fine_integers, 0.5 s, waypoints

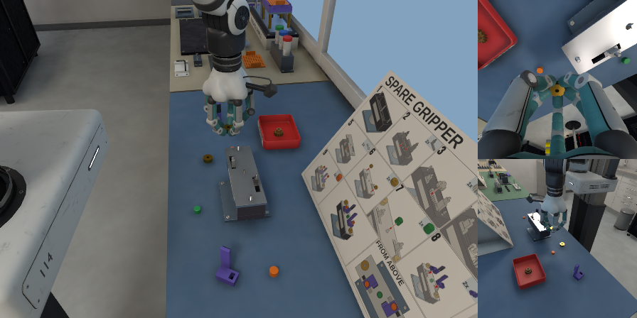R 375 377 114, 0 1 -100, -99 -11 0, 19, tips 0 -17 146, 15 -5 146, 10 14 146, -10 15 146, -17 -5 146. Camera 364 -261 548, 4 77 -64, 100 -6 0
37509,37733,11443,-23404,20864,87,1889,0,-1718,14627,1519,-467,14632,986,1433,14647,-990,1475,14597,-1662,-541,14583

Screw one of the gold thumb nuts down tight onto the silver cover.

39435,32920,12564,-27566,15026,-19,431,0,-474,13970,-101,116,13623,86,-167,13547,-90,-125,13597,-36,33,13550
